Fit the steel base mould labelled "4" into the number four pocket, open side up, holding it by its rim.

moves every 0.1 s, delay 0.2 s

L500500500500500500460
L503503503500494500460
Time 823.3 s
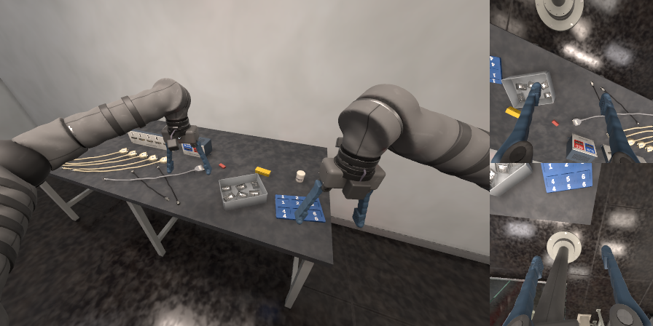C537 R548596313500600500600500493124e625557292 L450604371500600500400500507124e390554315

L507507508500486500460
L512512515500475500500
L518518521500466500460
L522523526500460500460
L526527530501458500460
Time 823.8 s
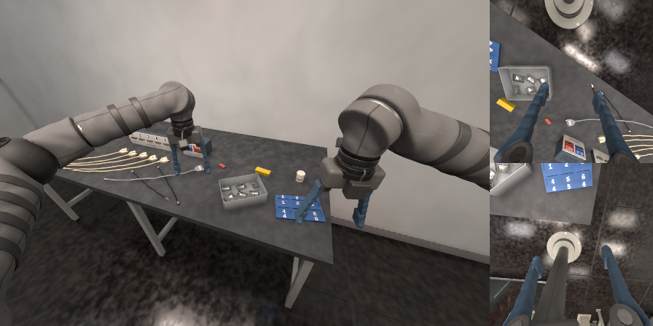C537 R548596313500600500600500493124e625557292 L454608376500600499402500479084e395553318

L527530532501458500460
L527533532501458500460
L526535531501457500460
L526537530501457500465
L524539528502457500500
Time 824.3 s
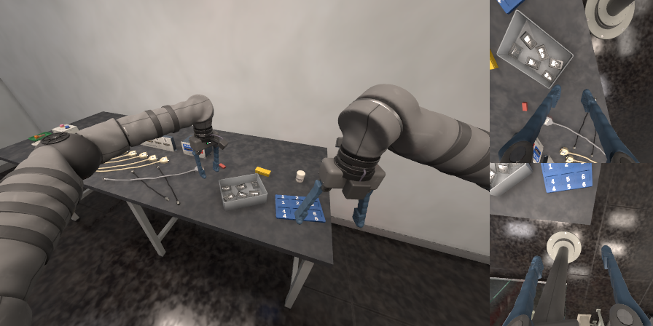C537 R548596314500600500600500493124e625557292 L465622389500600499436499423044e413556325

L522542526502458500500
L518540522502458500500
L514536516501458500500
L509527510501463500500
L505518506501472500500
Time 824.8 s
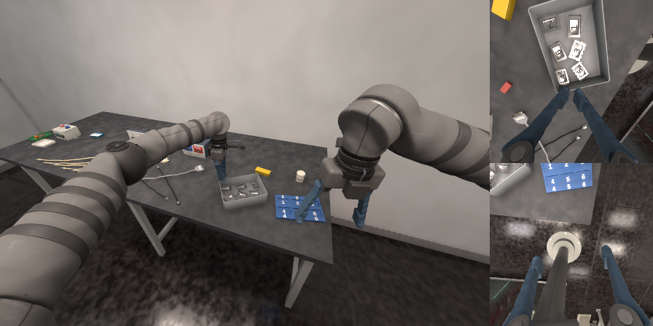C537 R548596314500600500600500493124e625557292 L475640400500600499498499400010e434565329

L502511503501483500500
L501505502501492500500
hold
hold
hold
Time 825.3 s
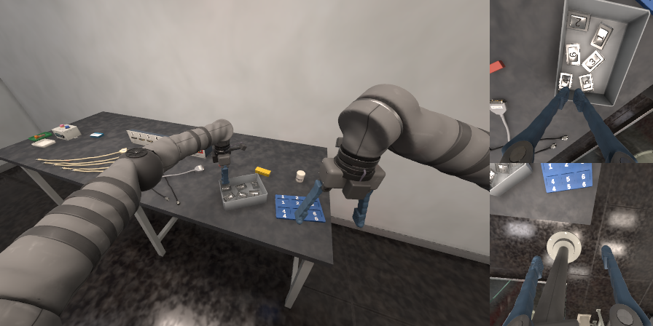C537 R548596313500600500600500493124e625557292 L476645402500600499525499403010e438568328

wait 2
L499506499
L499513499
L498522499
L499528499
L499530499
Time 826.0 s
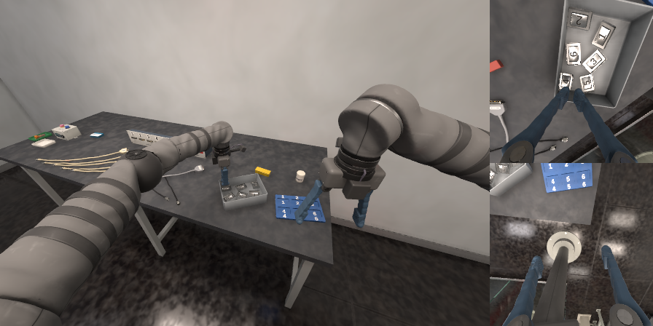C537 R548596314500600500600500493124e625557292 L476649401500600500525500403010e438570328

L500527500
L500522500501500501500
L500516500
L500511500
L499507501
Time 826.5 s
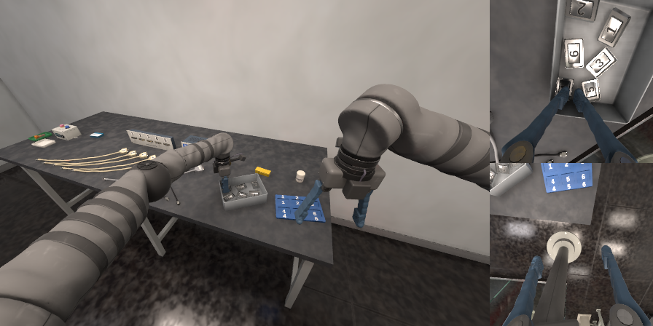C537 R548596313500600500600500493124e625557292 L475660401500600500525500403010e442576327

hold
hold
hold
L500501500500500500491
hold
hold
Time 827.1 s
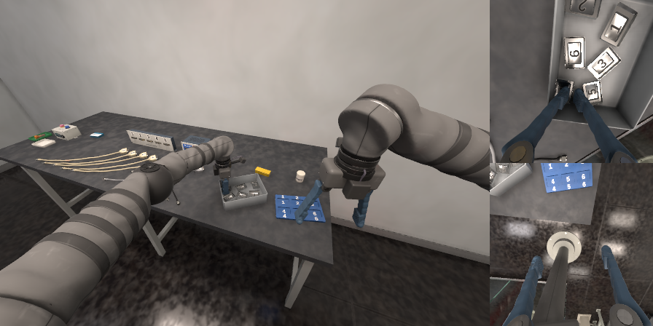C537 R548596314500600500600500493124e625557292 L475662401499600500525501403009e442577327

hold
hold
hold
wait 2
L501495499
L502489499499500499500
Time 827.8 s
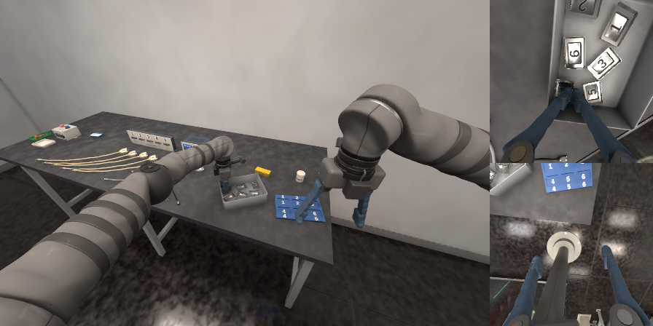C537 R548596314500600500600500493124e625557292 L475662401499600500525501403000e442577327

L504479498
L505471498
L505464497
L508463495
L521467489500501500500e497477502
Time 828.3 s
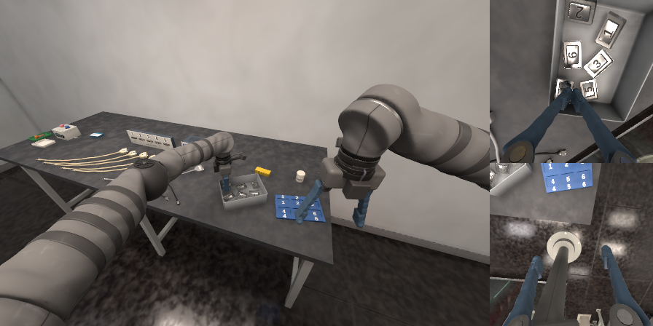C537 R548596313500600500600500493124e625557292 L476656401500600500525500403000e439574328

L538475482499503500500e509472502
L550484476499506500500e519470501
L553491474499507500500e526472500
L553497473499508500500e529479499
L554500473500508500500e532485497
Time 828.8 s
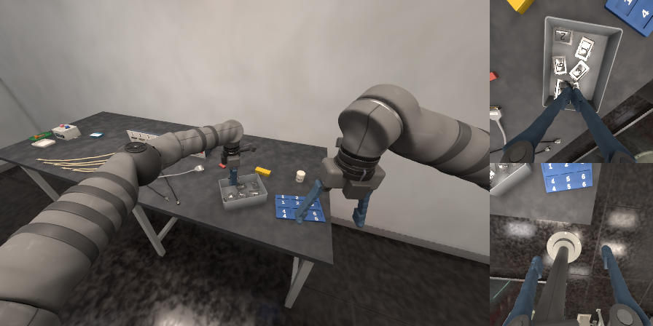C537 R548596313500600500600500493124e625557292 L491642394500600500520500402000e442560329

L555502473500508500500e534491496
L554504473500508500500e536496495
L554508473500508499500e537503493
L554510474500508499500
L553515474500508499500
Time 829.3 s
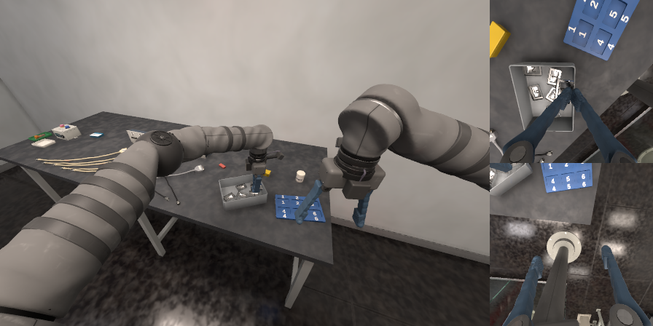C537 R548596314500600500600500493124e625557292 L513642382500600500509500400000e454556327

L550519475500508500500
L541523480500508500500
L530524486501508500500
L517520492501506499500
L508514496501505499500
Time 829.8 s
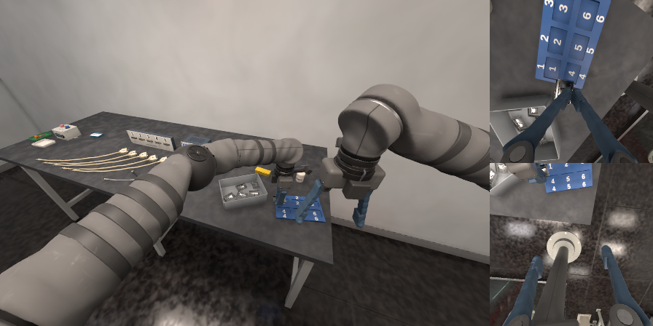C537 R548596313500600500600500493124e625557292 L537650370500600499495499400000e475565321

L503508499
hold
hold
hold
hold
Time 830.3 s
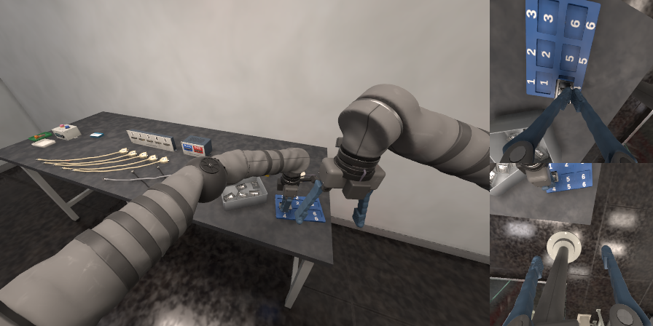C537 R548596313500600500600500493124e625557292 L541655369501600500489500401000e477567320

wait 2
L499504500
L499508499500500501500
L499511499
L500511499
L499509500
L500508500
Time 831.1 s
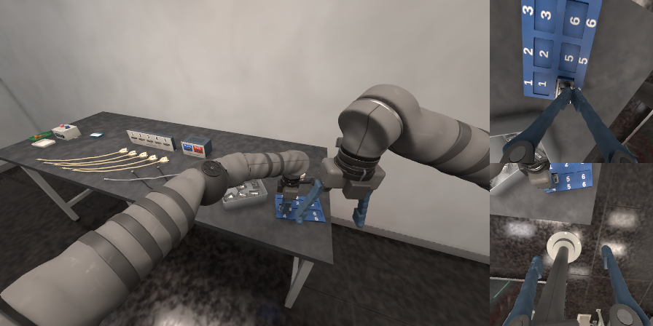C537 R548596313500600500600500493124e625557292 L540659369500600500489500401000e478570319

L500506500
hold
hold
hold
L500500501500500500510
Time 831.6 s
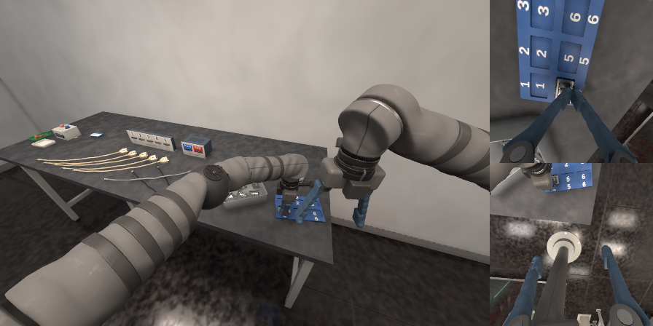C537 R548596313500600500600500493124e625557292 L540661368500600500489500401000e478571319

L500500501500500500503
hold
L501496499
L500492499
L499481499
L498470498499500500540e491475507
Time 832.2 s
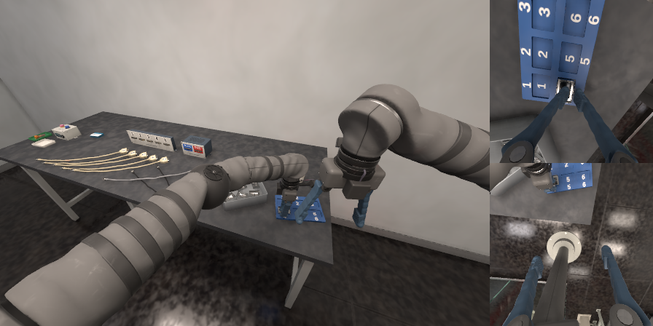C537 R548596314500600500600500493124e625557292 L540660369500600500489500401008e478570319

L496459495499500500540
L493453492500500500540
L491454489500500500540e479455507
L490458487499500500540e484453502
L491468488499500500540e490459499
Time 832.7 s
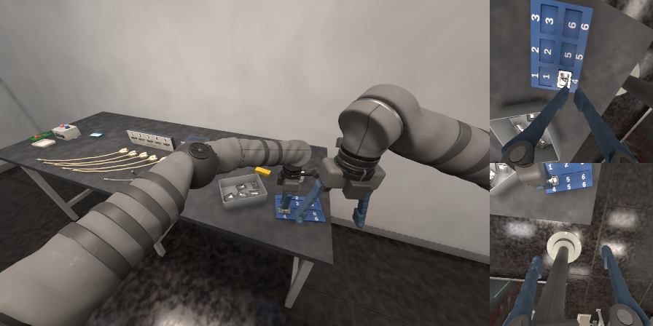C537 R548596314500600500600500493124e625557292 L538642366500600501489501401034e470555323

L492477491499499500540e493470498
L495488494499499500540
L498495497499500500540
L499499499499500501537
hold
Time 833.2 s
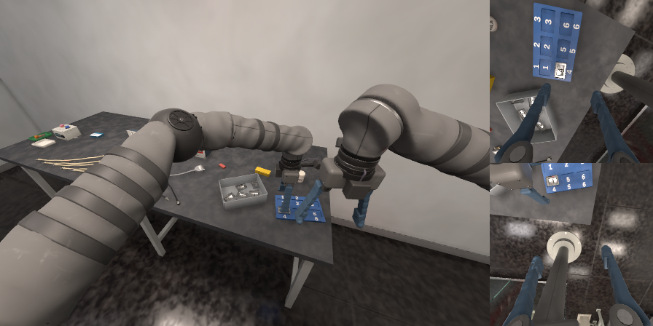C537 R548596313500600500600500493124e625557292 L536633362500600500490500401088e466542323

hold
hold
hold
hold
hold
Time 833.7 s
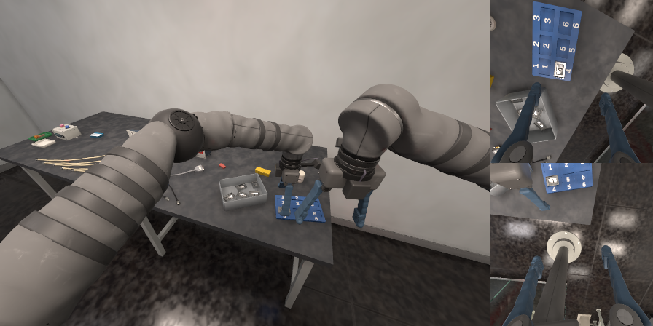C537 R548596313500600500600500493124e625557292 L535633362499600500490499401124e467542322

hold
hold
hold
hold
hold
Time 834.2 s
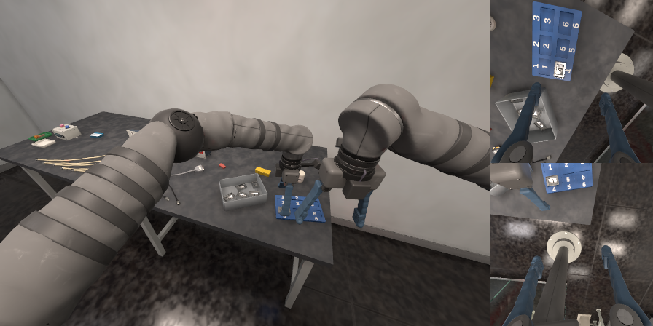C537 R548596313500600500600500493124e625557292 L535633362499600499490499401124e467542322

hold
hold
hold
hold
hold
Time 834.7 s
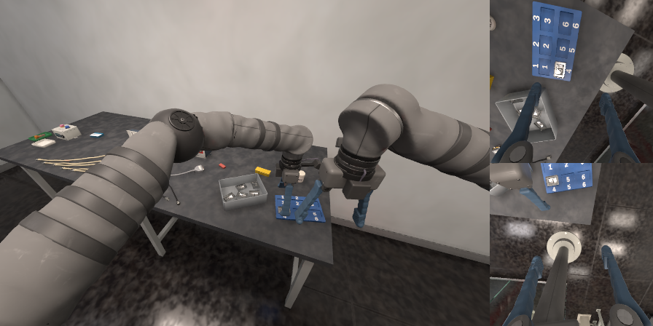C537 R548596313500600500600500493124e625557292 L535633362499600499490499401124e467542322

done
